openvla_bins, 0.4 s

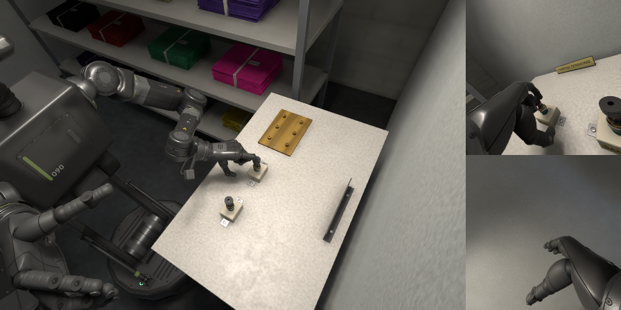R -152 92 310, 95 -31 -4, 22 75 -62, 96, tips 15 -12 123, 21 106 124, 4 106 125, -13 107 122, -28 104 102. L 37 46 856, 53 55 65, -84 42 33, 44, tips 15 -7 118, 16 -88 119, 6 -44 74, -10 -40 66, -22 -39 60. Base. Camera 1652, -11 -58 -81

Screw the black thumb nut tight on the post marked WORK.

127 128 128 128 128 128 255 128 128 128 128 128 128 128 128 128 128 128 128 128 128 128 127 110 140 128 128 128 114 128 128 128 128 129 129 128 128 128 128 128 128 128 128 128 128 128 128
